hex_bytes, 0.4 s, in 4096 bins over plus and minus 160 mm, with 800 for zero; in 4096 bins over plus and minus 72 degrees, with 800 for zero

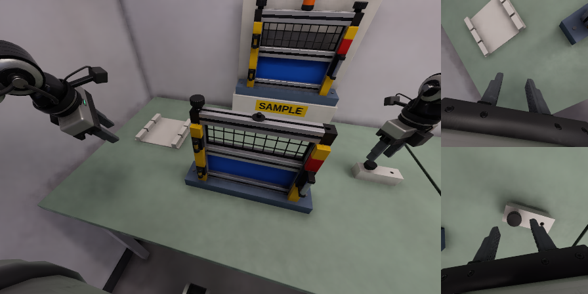R 482 375 343, 0 100 0, 97 0 26, 54. L -290 285 345, 11 91 40, 48 31 -82, 41. Base. Head 15 45. Camera 480, 0 71 71, 100 0 0

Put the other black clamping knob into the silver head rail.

8008009F2800800800817800800800800800800A0C800800800800800
